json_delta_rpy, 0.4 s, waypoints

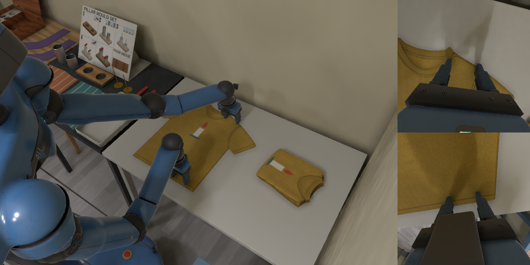R 429 122 21, 2 1 -100, 55 -84 0, 55. L 756 335 24, 21 14 -97, 55 -84 0, 55. Base. Camera 307 -615 1129, 19 63 -75, 93 -35 -6

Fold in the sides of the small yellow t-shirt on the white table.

{"right": {"position": {"x": -0.7, "y": -0.1, "z": -6.3}}, "left": {"position": {"x": 0.2, "y": 0.3, "z": -6.6}, "rotation": {"roll": 0.0, "pitch": -0.1, "yaw": 0.0}}, "base": {"forward": 0.2, "left": 0.1, "turn_left": 0.0}}
